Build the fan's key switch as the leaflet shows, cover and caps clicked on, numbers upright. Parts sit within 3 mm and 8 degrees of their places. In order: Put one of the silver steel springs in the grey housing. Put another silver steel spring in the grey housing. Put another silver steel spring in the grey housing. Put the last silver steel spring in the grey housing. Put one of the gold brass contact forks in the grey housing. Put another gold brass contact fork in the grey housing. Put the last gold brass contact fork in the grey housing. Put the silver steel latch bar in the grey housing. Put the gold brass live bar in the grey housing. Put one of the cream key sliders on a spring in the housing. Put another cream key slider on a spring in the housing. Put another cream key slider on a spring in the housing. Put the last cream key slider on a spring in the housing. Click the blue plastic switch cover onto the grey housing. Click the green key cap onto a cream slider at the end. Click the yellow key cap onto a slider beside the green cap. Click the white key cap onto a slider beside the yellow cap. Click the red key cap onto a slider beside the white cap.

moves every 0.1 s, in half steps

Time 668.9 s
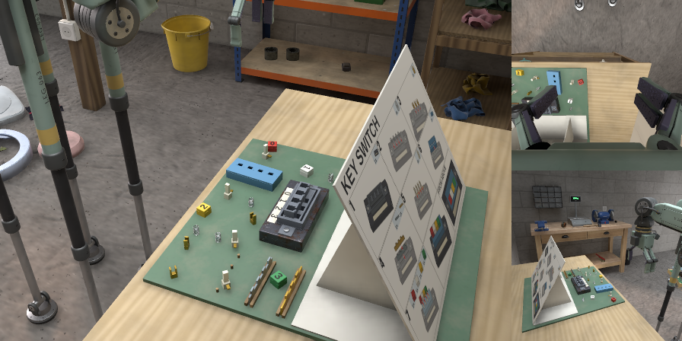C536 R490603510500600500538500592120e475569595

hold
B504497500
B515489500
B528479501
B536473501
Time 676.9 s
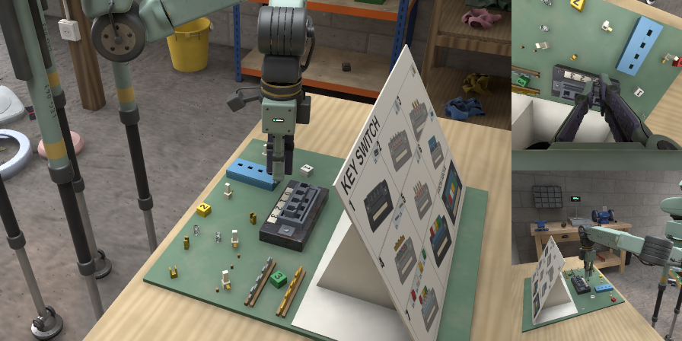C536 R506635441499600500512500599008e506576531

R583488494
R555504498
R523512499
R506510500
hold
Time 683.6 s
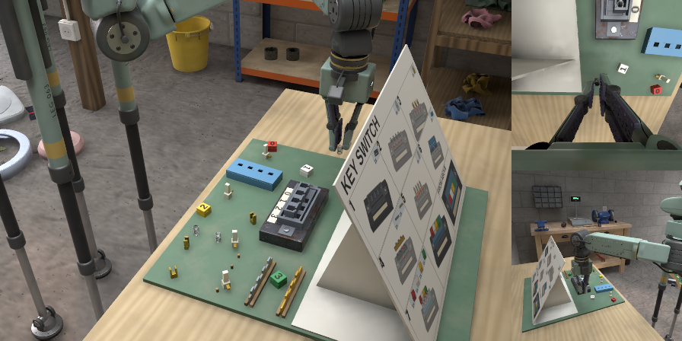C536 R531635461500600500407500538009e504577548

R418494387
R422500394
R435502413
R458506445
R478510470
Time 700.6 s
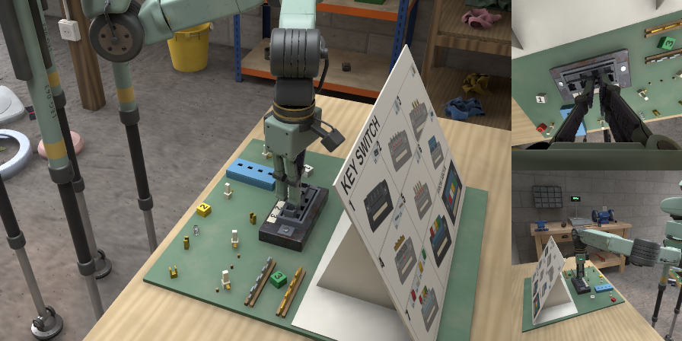C536 R508640431501600499439500420008e507579522

R498504501
hold
R498502501
R497502503
R497504503
hold
R497506503
hold
hold
R498504501
hold
R498502501
R497502503
R497504503
hold
R497506503
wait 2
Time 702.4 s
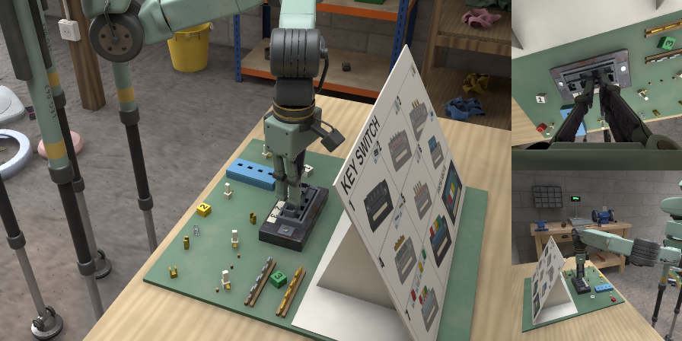C536 R508640431501600499439500420008e507579522

R500502500
R502500499501500502509
R502498499
hold
hold
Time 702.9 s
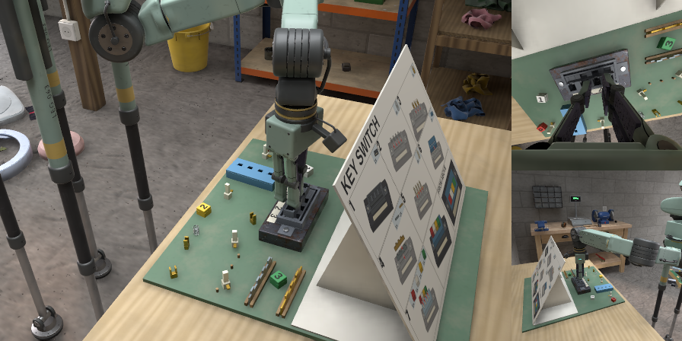C536 R509640431500600500439500421018e507580522

hold
hold
R492490498500508500500
R478482495500520500500
R450482491500546500503
R423492487500572500500
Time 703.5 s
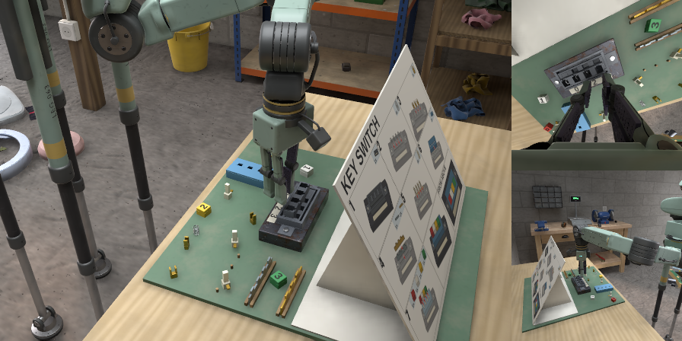C536 R502637430500600500423500436020e507579521

R400498484500592500500
R391500481500602500500
R386504482500606500500
R393512482500600500500
R414534486500582500500
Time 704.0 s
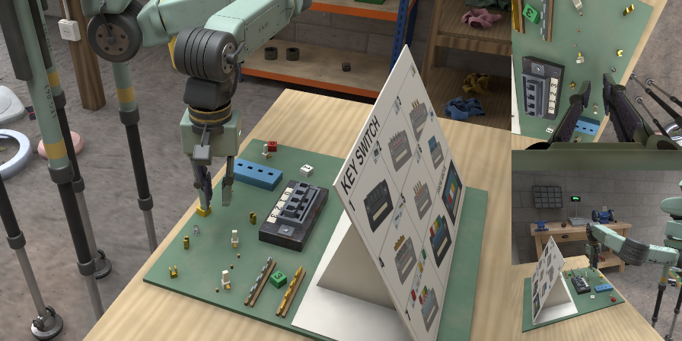C536 R477638426501600500401501510021e507582512

R438550491499560502500
R468548496501532502500
R486532498
R499514498500502500500
hold
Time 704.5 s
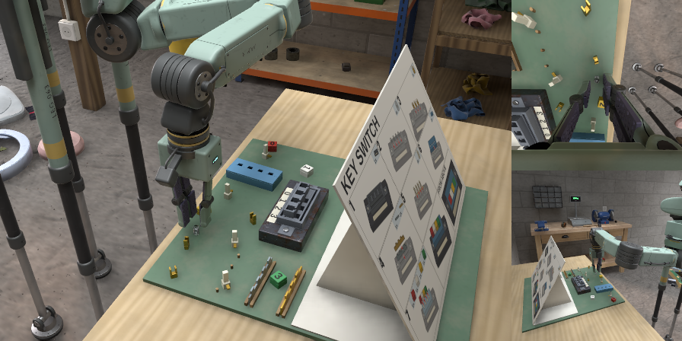C536 R468647425500600500408500538021e507587506

hold
hold
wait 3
R500510500
R499518502
R499518502
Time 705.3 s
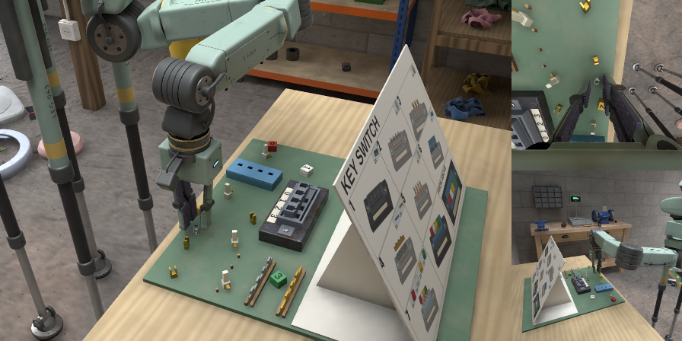C536 R469649425500600500408500538021e507588507

R500512500
R501506498
R500504500
hold
R500500500500500500487
hold
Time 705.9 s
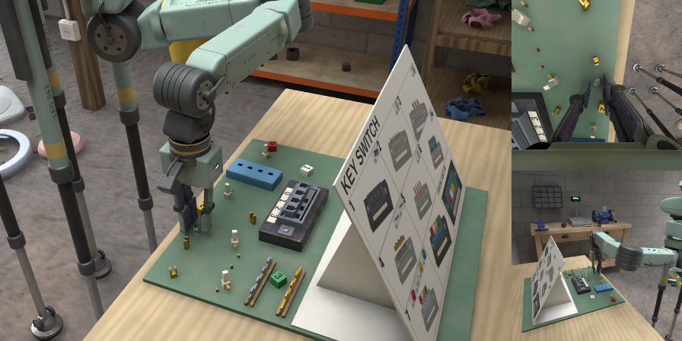C536 R469651425500600500408500538020e507589507

hold
hold
hold
hold
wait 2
R500490500
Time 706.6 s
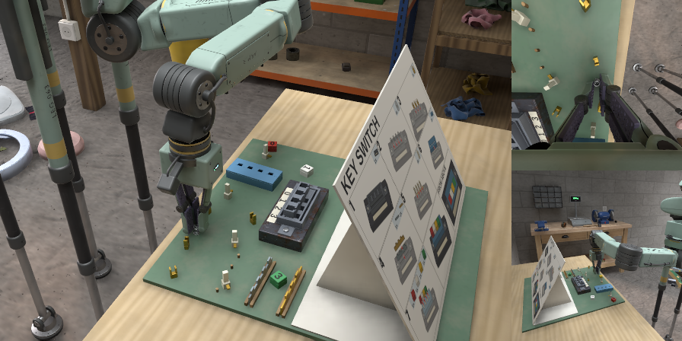C536 R469651425500600500408500538009e507589506

R502476501
R515450500
R533432502
R568434504
R599450505e505494533
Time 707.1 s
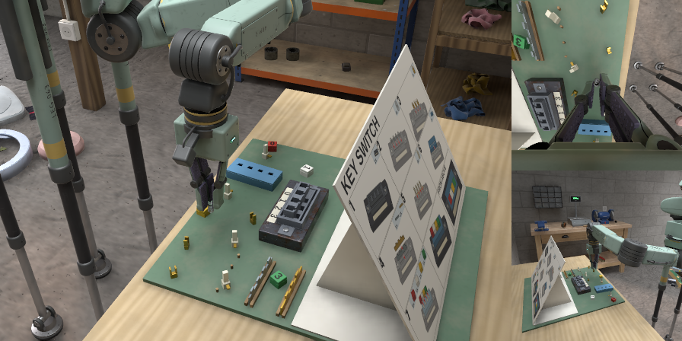C536 R478637425500600500408500538009e507584510

R624472505e508508534
R628492506
R613502506
R593504504
R560508502
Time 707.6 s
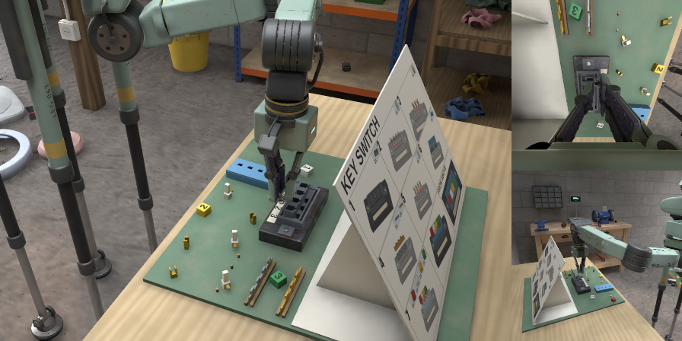C536 R506635426499600500408499538009e508586516

R529510501
R508508500
hold
hold
hold
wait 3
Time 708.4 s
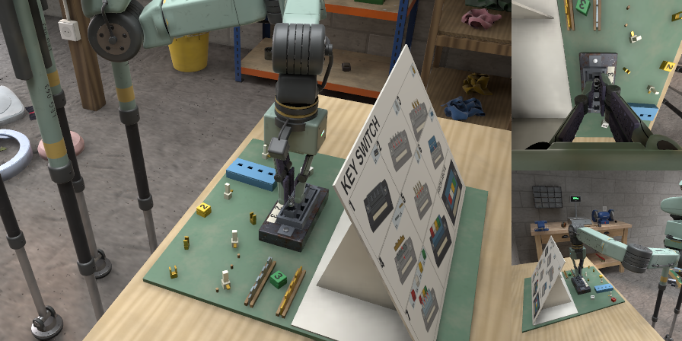C536 R508636427500600500408500538009e509587516

R498506499
R498512499
R500512500
R501506502
R501508502
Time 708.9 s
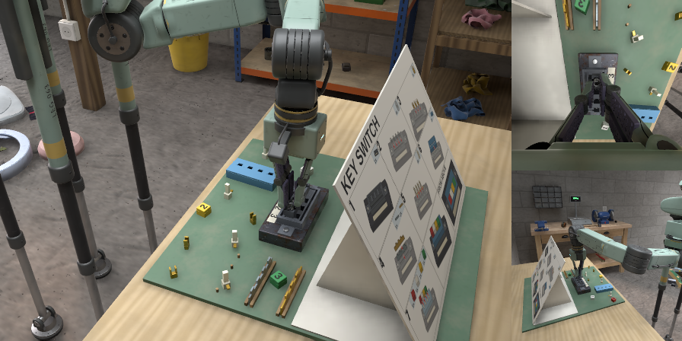C536 R508638427500600500408500538009e509588516

R500512500
hold
R498504499
hold
hold
hold
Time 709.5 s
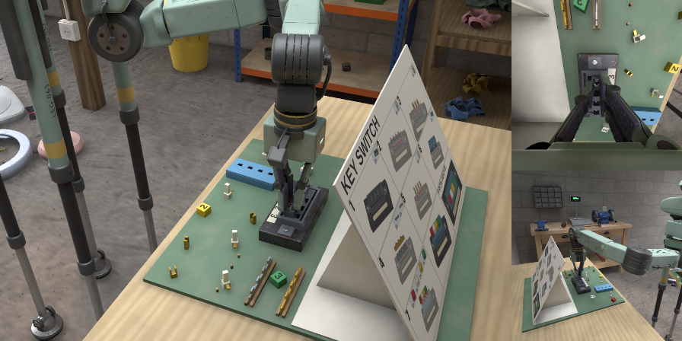C536 R508640427500600500408500538009e509588517

R500500500500500500509
hold
hold
hold
hold
hold
